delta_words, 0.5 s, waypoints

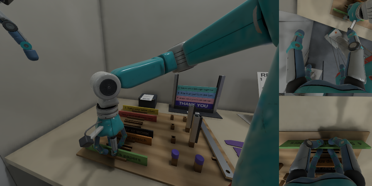R -90 270 253, 1 100 0, -48 1 88, 20, tips 0 -16 123, 19 0 123, 0 17 123, -19 0 123. L -250 -14 140, 0 100 0, 70 0 72, 126, tips 0 73 123, 73 0 123, 0 -73 123, -73 0 123. Base. Head -46 17. Camera 311, 0 30 95, 100 0 0

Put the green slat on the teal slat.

R tipaway 0 close 16t500507500i491500500m500493500r508500500 L left 1 near 1 B500500500
